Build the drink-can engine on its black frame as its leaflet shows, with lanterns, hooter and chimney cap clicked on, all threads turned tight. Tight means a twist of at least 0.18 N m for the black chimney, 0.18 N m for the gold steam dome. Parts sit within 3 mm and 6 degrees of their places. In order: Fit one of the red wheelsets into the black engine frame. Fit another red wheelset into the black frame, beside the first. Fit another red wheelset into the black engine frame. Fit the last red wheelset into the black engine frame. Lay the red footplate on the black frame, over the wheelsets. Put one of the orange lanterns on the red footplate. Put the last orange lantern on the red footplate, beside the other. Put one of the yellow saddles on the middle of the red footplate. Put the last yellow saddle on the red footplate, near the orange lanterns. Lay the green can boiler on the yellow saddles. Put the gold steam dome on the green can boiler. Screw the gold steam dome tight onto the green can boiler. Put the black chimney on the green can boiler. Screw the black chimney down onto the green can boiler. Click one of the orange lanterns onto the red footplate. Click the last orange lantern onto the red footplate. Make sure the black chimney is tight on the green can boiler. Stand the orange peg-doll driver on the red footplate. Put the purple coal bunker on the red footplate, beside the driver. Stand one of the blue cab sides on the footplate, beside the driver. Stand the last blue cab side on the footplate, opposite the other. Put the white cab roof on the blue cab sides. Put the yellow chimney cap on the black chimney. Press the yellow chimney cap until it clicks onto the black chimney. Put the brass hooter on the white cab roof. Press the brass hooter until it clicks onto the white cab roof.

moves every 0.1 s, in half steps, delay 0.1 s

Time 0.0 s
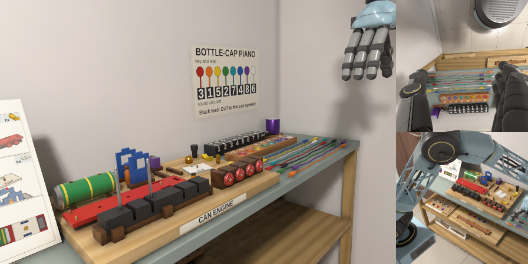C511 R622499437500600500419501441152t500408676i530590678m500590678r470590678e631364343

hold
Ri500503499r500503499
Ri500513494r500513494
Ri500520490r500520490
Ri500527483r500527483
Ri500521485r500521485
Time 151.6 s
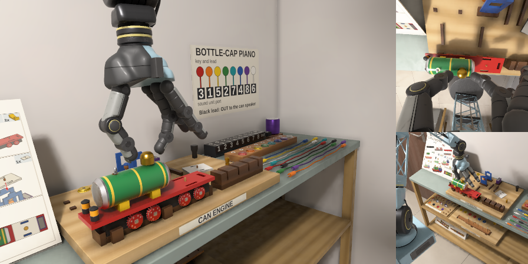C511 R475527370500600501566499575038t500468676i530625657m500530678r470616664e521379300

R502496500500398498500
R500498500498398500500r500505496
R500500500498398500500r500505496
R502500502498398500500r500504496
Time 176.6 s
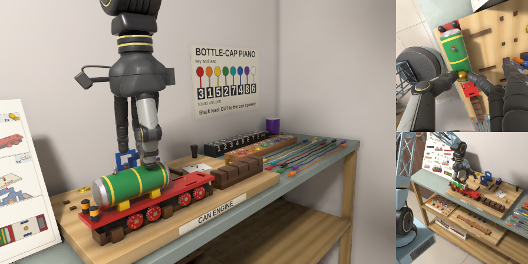C511 R475530370500600500471500596019t500479675i530598676m500521678r470596676e526378310

R502502502502602500500
R502502502502604500500e464518453
R502502502502602500500
R502502502502600500500
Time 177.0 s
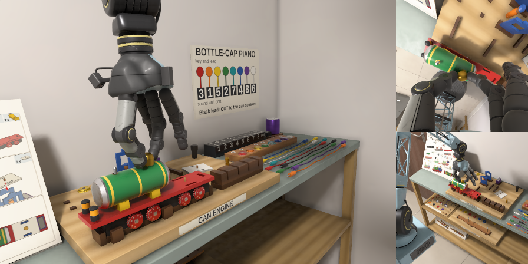C511 R474530370500600500546500589019t500479675i530598676m500521678r470596676e519381301

R502502502502576500500
R502502502502538500500i500500499m500461479r500499501
hold
Ri500499500m500460479
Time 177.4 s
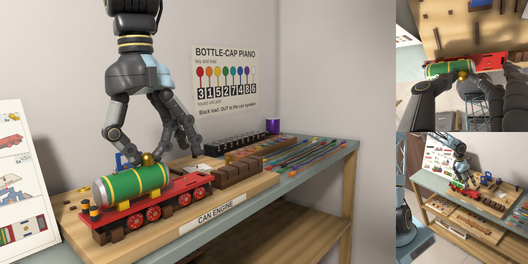C511 R474530370500600501585500553019t500479675i530598676m500521678r470596676e515384295

Ri500497501r500499500
R502502500500514498500
R502502502500540498500
R502502502500544500500
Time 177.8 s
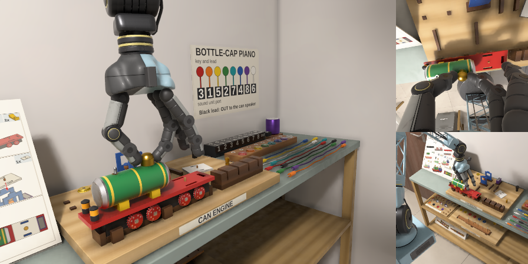C511 R474530370500600501587500549019t500479675i530595676m500521678r470594676e514384294

R502502500500524500500
hold
hold
R502502500500540498500
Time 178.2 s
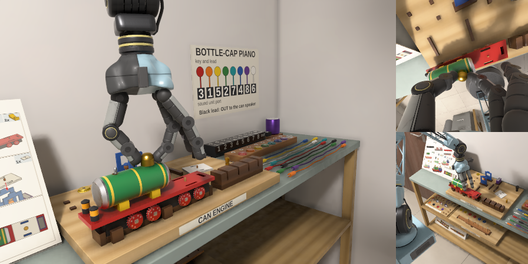C511 R474530370500600501595500531019t500479675i530595676m500521678r470594676e513385292

R502502502500572500500e473526464
R502502500502554500500
R502502500502522498500
hold
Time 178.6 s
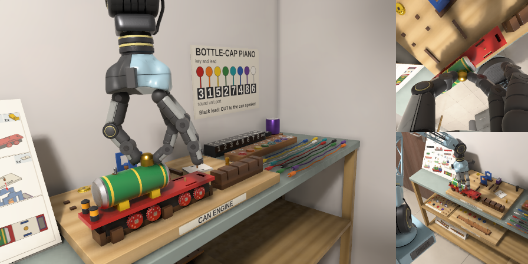C511 R474530370499600501600501498019t500479675i530595676m500521678r470594676e509388287

hold
R502502500500528500500
R502502500500552500500
R500502500500542500500
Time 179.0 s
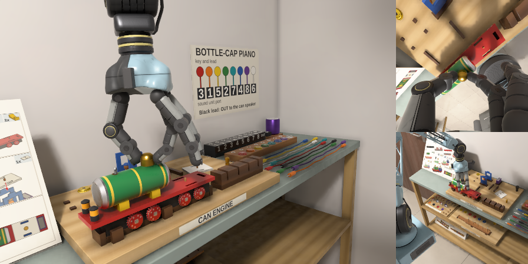C511 R475530370500600501599500489019t500479675i530595676m500521678r470594676e508389286

hold
hold
hold
R502502500500520498500
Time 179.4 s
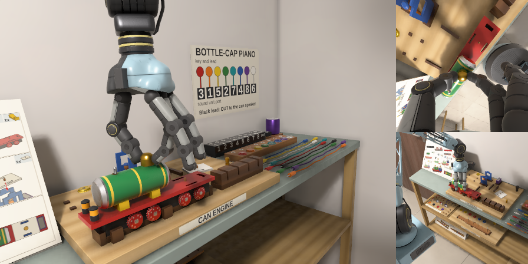C511 R475530370499600501596501471019t500479675i530595676m500521678r470594676e507391284

R502502500500536498500
R500502500500528500500
hold
hold
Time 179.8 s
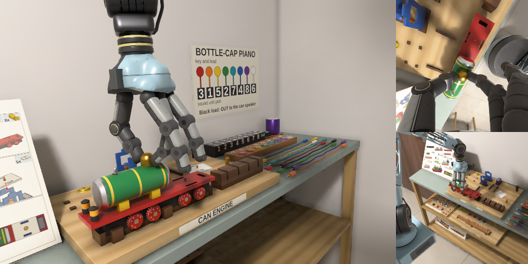C511 R475530370500600501590501456018t500479675i530595676m500521678r470594676e506392283

hold
Rt500513495m500478492
Rt500499500m500499500
Rm500501500
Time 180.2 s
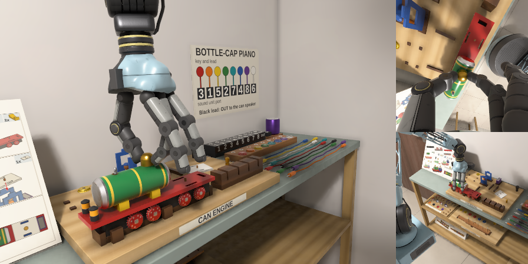C511 R475530370500600501589501455019t500479675i530595676m500521678r470594676e506392283

hold
Rt500499500
Rm500500499
Rt500496500m500503500
Rt500496500m500504500
Rm500503500
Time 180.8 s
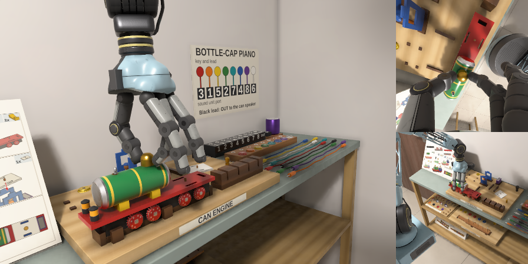C511 R475531370500600501589501455025t500476675i530595676m500524678r470594676e506393283

Rt500498500i500514493r500514493
R500484500t500498501i500517491r500517491
R500456500i500517490r500517490
R502450500i500516489r500516489
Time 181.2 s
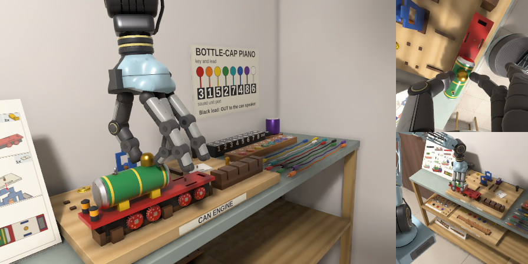C511 R475530370500600501589500455031t500473675i530606671m500527678r470605671e506392282

R502472500t500499500i500513490r500513490
Ri500509493r500509492
Ri500505496r500505496
hold
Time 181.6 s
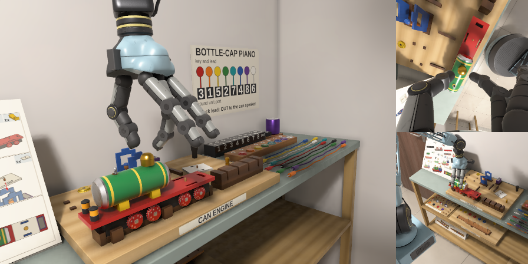C511 R475523370500600501589501455033t500471676i530622659m500527678r470622659e509389281

R506500505500486500500r500501499
R517500517500460500500
R524502528500440500500r500501499
R527504534500432500500i500501499r500505496
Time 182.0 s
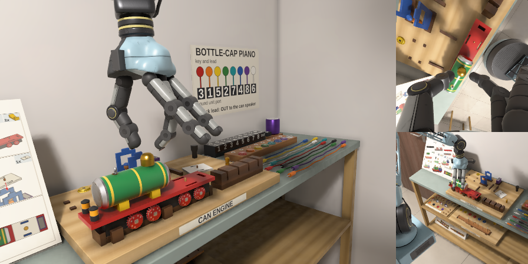C511 R476523371500600501594500467033t500471676i530624658m500527678r470622660e510387283

R521508538498432500500r500505496
R519508541498432500500r500502498e515494555
R518508545500432500500e514498553
R516510545500434500500i500502498
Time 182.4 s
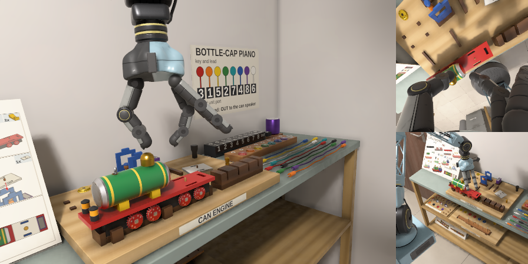C511 R481525379500600500598500518033t500471676i530623658m500527678r470625657e514384295

R516510547500434500500r500502498
R514508549500434500500
R514508549500434502500
R512510551500432502500
